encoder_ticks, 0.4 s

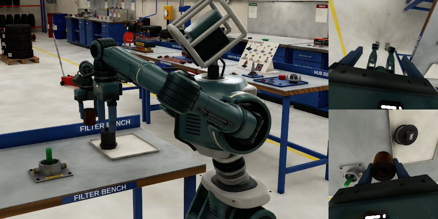R joints 93 97 -82 87 -91 102 -111, 313 -613 186, -2 0 -100, -98 -18 2, 55. L joints 118 25 -86 93 -63 103 -108, 411 72 345, 0 0 -100, 0 -100 0, 110. Torso joints 411. Base. Camera 729 1310 701, -36 -90 -25, -93 37 -1
3105,3155,1115,3035,1011,3206,787,55,3394,2333,1065,3106,1331,3224,821,110,411,0,0,2048

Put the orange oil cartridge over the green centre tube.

3082,3010,1128,3019,1014,3194,916,51,3394,2333,1065,3106,1332,3224,821,110,411,0,0,2048
